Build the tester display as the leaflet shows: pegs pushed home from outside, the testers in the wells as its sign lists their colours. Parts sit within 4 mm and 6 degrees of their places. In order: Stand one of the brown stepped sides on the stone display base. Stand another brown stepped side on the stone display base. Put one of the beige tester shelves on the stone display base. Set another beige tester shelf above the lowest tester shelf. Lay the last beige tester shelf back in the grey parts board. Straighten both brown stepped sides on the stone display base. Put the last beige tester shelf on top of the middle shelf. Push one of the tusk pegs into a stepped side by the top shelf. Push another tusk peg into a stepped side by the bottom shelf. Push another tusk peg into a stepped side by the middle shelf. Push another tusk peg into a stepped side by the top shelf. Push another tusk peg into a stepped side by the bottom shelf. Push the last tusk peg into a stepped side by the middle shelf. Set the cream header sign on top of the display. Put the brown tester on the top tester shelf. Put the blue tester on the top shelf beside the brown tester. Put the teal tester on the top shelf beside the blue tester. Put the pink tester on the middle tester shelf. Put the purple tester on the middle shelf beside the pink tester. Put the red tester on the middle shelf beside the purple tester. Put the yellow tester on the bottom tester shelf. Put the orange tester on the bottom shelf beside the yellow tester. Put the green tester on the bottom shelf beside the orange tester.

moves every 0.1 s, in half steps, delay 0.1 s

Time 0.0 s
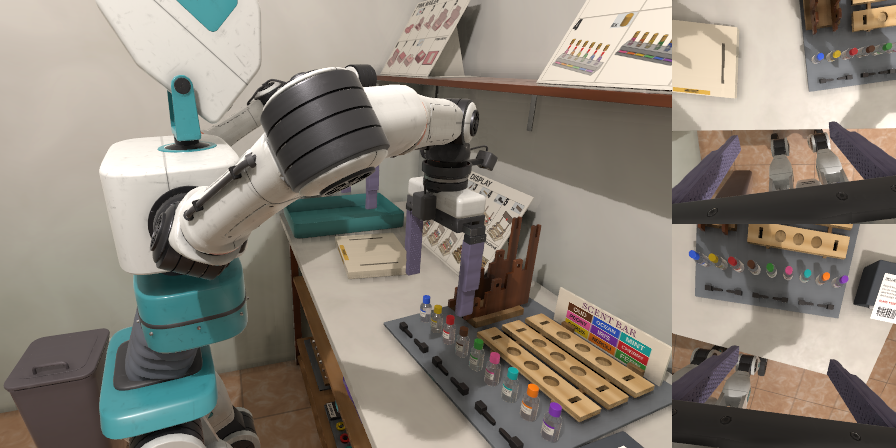C521 R543585397500600500539499408128e502511335 L516574486500600500539500408128e462521537

hold
B500500503
B500500509
B500500518
B500500528
R501500503 L499500502 B500500537
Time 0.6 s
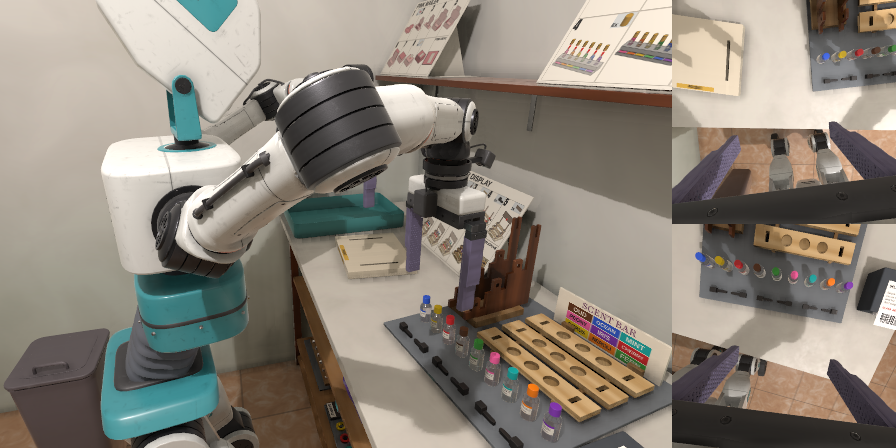C521 R545585402500600500543500410128e504511337 L513574489500600500542500409128e459521538

B500500545
L499500502 B500500553
B500500560
R499500502 B500500565
B500500570
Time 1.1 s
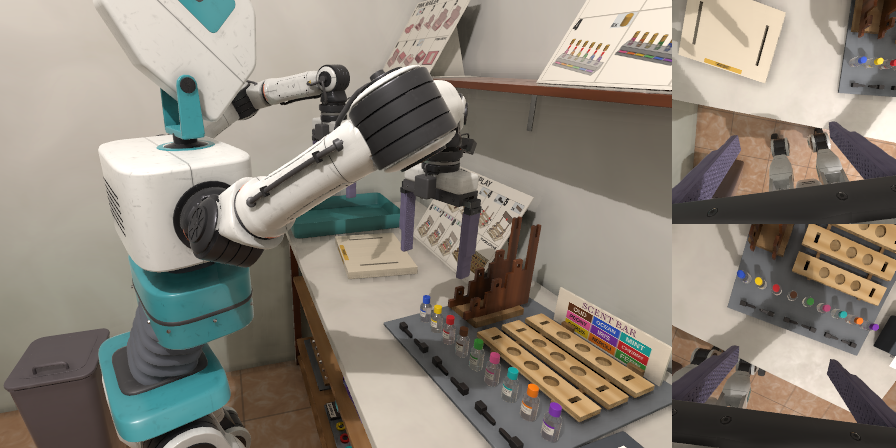C521 R548585424500600500558499418128e520511355 L502574505500600500557500418128e439521543

B500500574
L499500502 B500500577
B500500579
B500500580
B500500580
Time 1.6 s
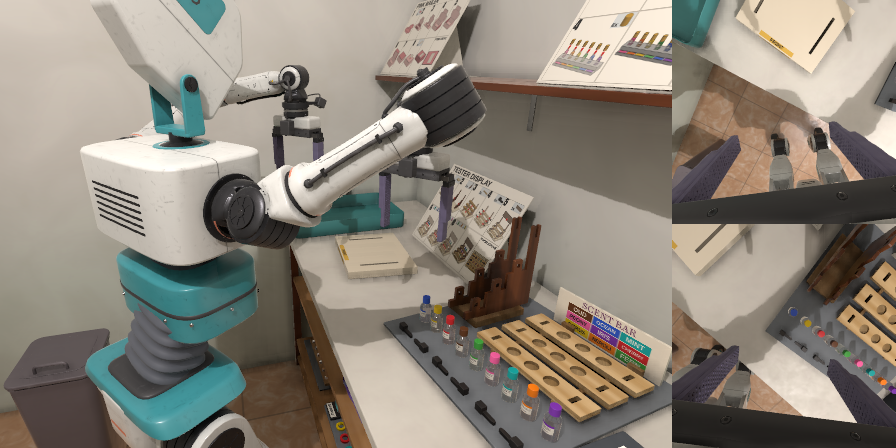C521 R543585465500600499580499440128e538511387 L474574527500600500580500440128e406521544

B500500579
B500500576
B500500572
B500500567
B500500562
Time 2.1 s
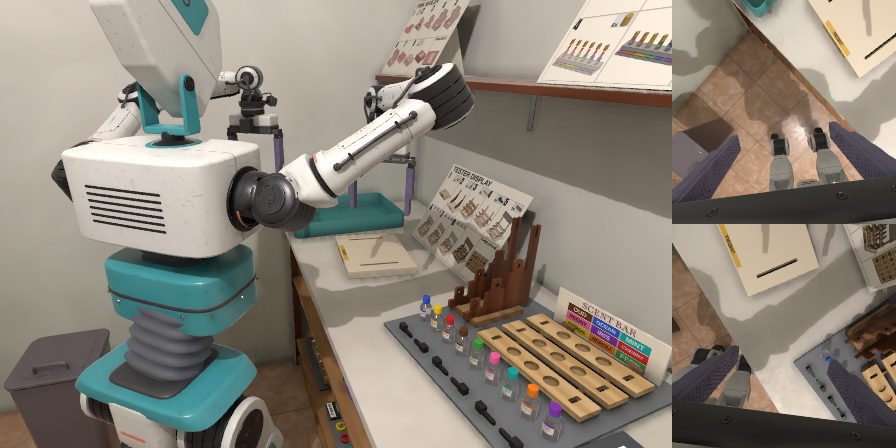C521 R530585496501600500593499464128e545511423 L447574538500600500593500463128e373521535

L501500498 B500500556
B500500549
B500500541
R501500498 B500500532
B500500523
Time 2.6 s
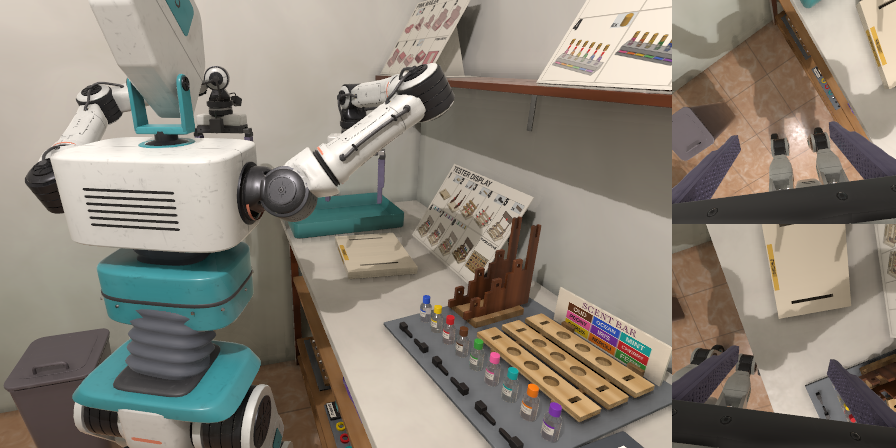C521 R513585518501600500599499485128e544511449 L423574541500600500599500484128e353521523

R503500499 L502500501 B500500514
R503500499 L503500499 B501500505
L503500499 B509500500
B522500500
B535500501
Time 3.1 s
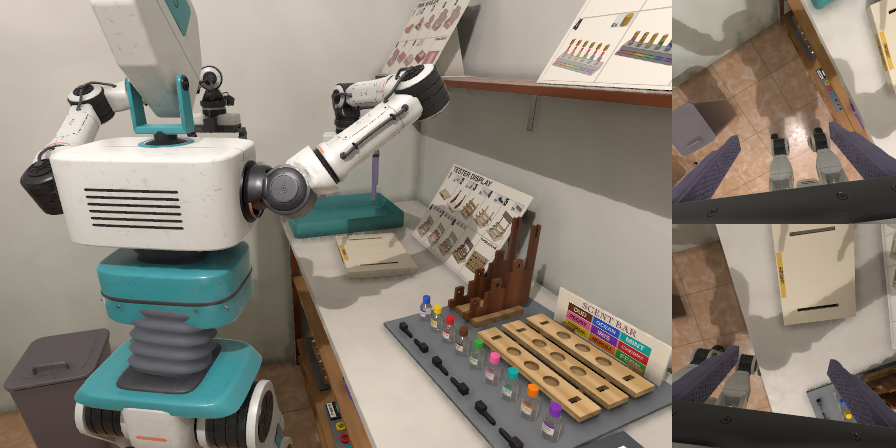C521 R511584522501600500599499488128e544511455 L420573542500600500599500488128e349521521

B547500501
B555500501
B559500501
B559500501
B555500501
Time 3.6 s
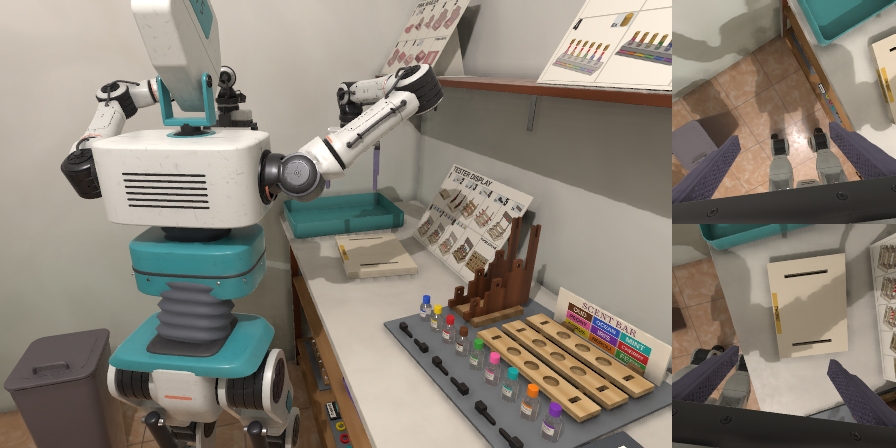C521 R514585552501600500599499488128e547511481 L423574571500600500599500488128e352521547

B547500501
B537500501
B524500500
B510500499
B501500493
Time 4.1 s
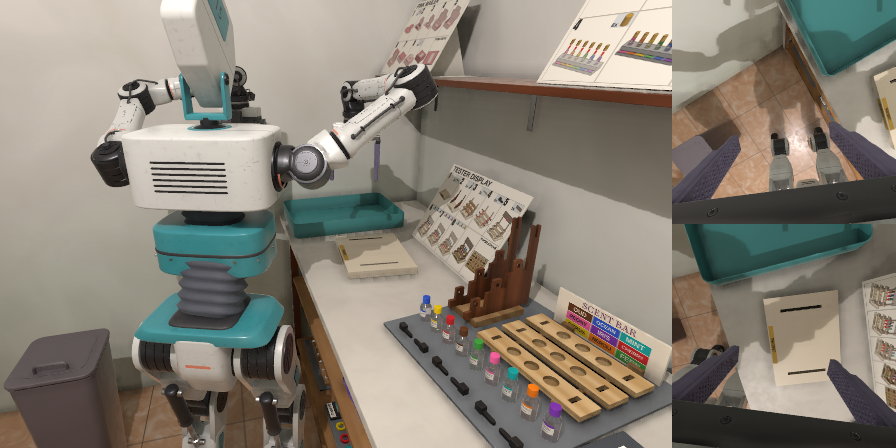C521 R516585573501600500599499489128e550511505 L426574592500600500599500488128e355521570

B498500481
R501500498 B499500465
B500500451
R503500499 L504500502 B501500441
L503500499 B501500434
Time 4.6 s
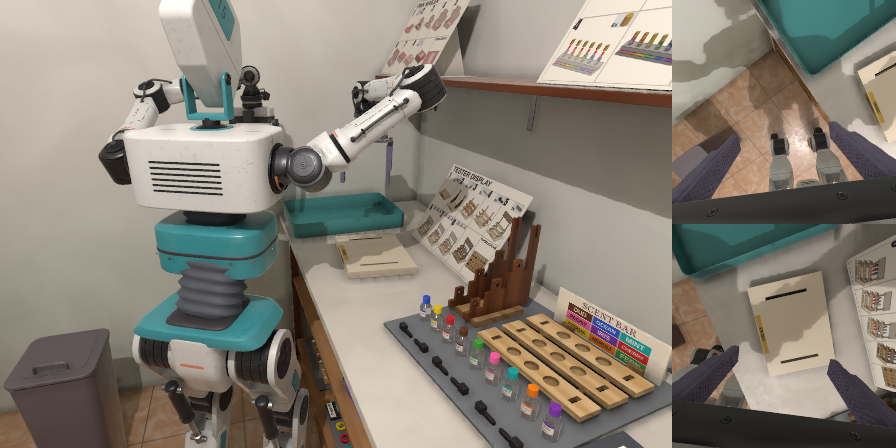C521 R527585561501600500597499477128e552511493 L439574591500600500597500476128e364521577

R501500498 B501500430
B500500430
B500500434
B500500440
B500500450
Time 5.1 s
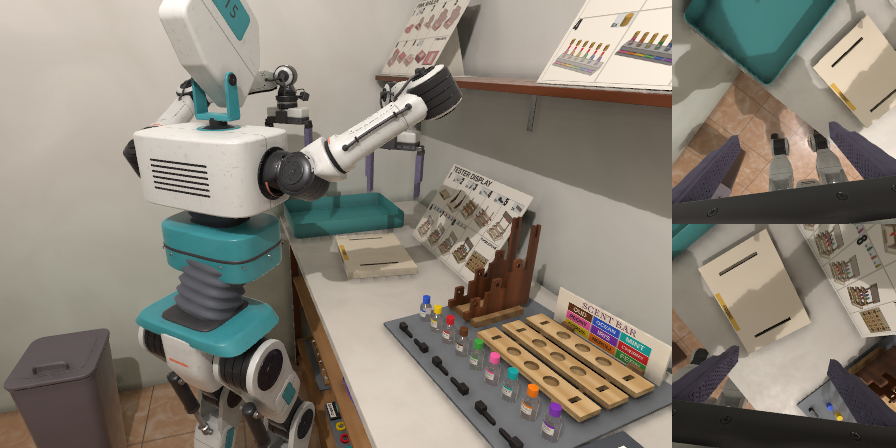C521 R544585532500600500588500452128e551512460 L467574584500600500588500452128e391521590

B500500462
R499500502 B500500477
L497500501
R498500504
hold
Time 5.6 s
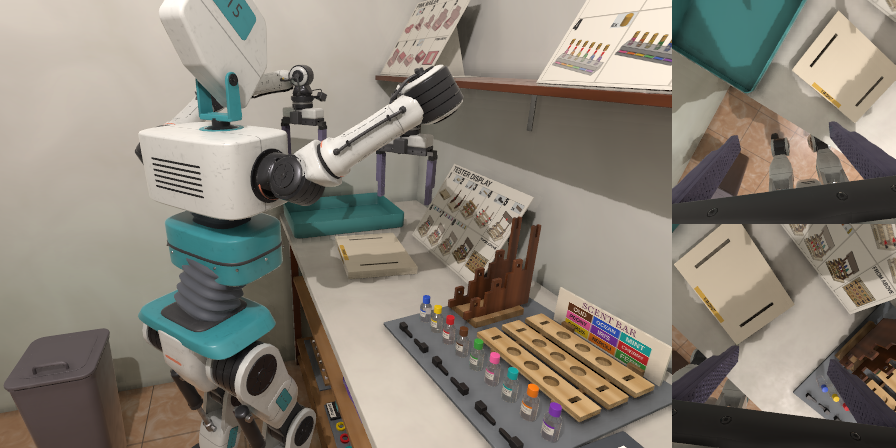C521 R548585520500600500583500444128e547512445 L477574579500600500583500444128e405521593

hold
hold
R513502473493504492460 L475500504500494500500
R526506444486510483460 L449500511500486500500
R535506419481516476460 L440498515500484500500
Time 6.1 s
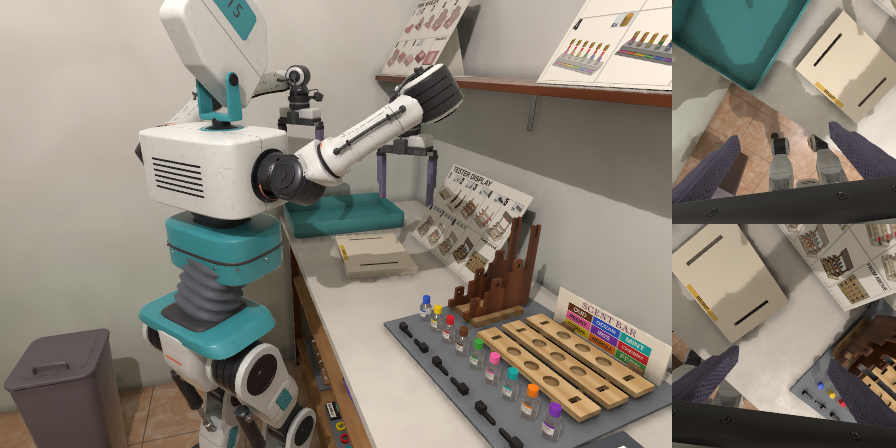C521 R550585516505600496581494442128e547511445 L473574580500600500585500447128e402521594

R544508403477518471500 L440498513500484500500
R548510394473518470460 L441500511500484500500
R548508392471518470460 L440500513499484502500
R545506392471520473460 L440500513499484502500
R547506398476522473476 L440500513499484502500e443502501
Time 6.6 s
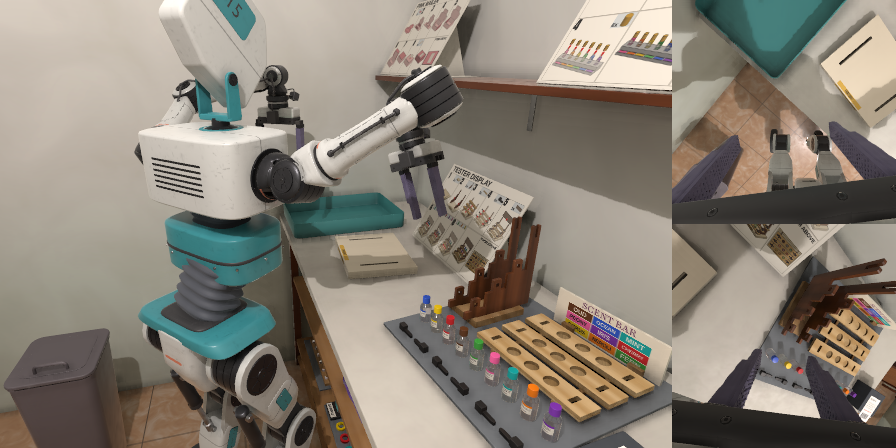C521 R562587489527592472565461435054e544512435 L456574584501600500592500460128e386523597

R556510419496524477500e487516449 L441500511499484502500e442502498
R564516446521526482500e483538422 L443500512500484500500e443506496
R559518475537524486500e479548418 L443500512500486500500
R552516501545520488500e473544424 L443500512499486502500
R552514517551518487500e466534433 L442500514499484502500
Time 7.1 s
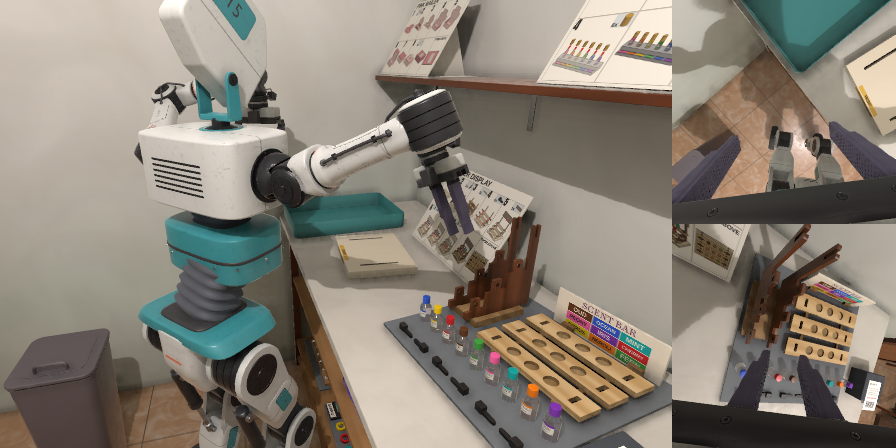C521 R577591474536591478542463417040e541520418 L441574587501600500597499474128e369525596

R555514525552516485500e463520443 L440500513501484503500
R560520540549512486500 L440500513501484503500
R565528556544508490500 L443500512500484500500
R558536570524498502500 L455500512500488500500
R546538575505488512500 L466500509499492502500
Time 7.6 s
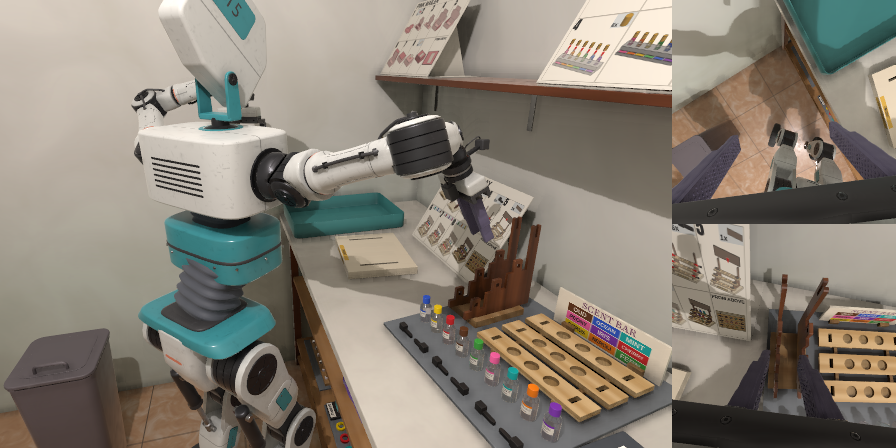C521 R593597485543589513529500404040e535528406 L425574591501600500599499489128e354529593

R535538569494486515500 L481500506499494502500
R526532553492488514500 L492500502
R513522530495494509500
R505508512496498503500
hold
